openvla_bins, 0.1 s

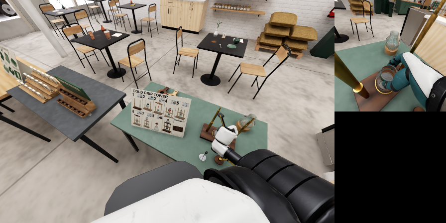R 377 122 748, -4 19 98, 98 -17 7, 45, tips 15 15 124, 24 75 125, 6 75 126, -10 43 56, -22 42 50. Base. Camera 781, 0 -61 -79

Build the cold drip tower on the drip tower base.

128 129 129 128 128 128 79 128 128 128 128 128 128 128 128 128 128 128 128 128 128 128 128 128 128
